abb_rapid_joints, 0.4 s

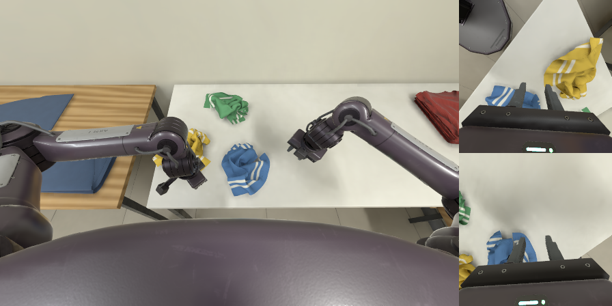R joints 38 59 -48 113 -82 -35 -10, 451 -256 950, 26 1 -97, -63 -76 -18, 41. L joints 67 42 -91 125 -84 -38 120, 363 121 944, 25 0 -97, 76 62 20, 39. Torso joints 830. Base. Head 0 60. Camera 122 -1 1524, 50 0 -87, 0 -100 0
T_ROB_R: MoveAbsJ [37.7,58.8,-47.9,113.2,-81.5,-34.5,-10.2], vmax, fine, tool0;
T_ROB_R: g_MoveTo 40.8;
T_ROB_L: MoveAbsJ [67.2,41.9,-90.6,125.4,-84.1,-37.7,120.1], vmax, fine, tool0;
T_ROB_L: g_MoveTo 39.0;
Set_torso [830.2];
Set_base [0.0,0.0,0.0];
Set_head [0.1,60.0];

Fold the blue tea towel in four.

T_ROB_R: MoveAbsJ [47.9,56.1,-58.8,107.9,-80.1,-29.9,-25.2], vmax, fine, tool0;
T_ROB_L: MoveAbsJ [74.0,32.2,-97.8,120.3,-82.0,-31.4,121.4], vmax, fine, tool0;
Set_base [-0.2,-0.2,0.0];
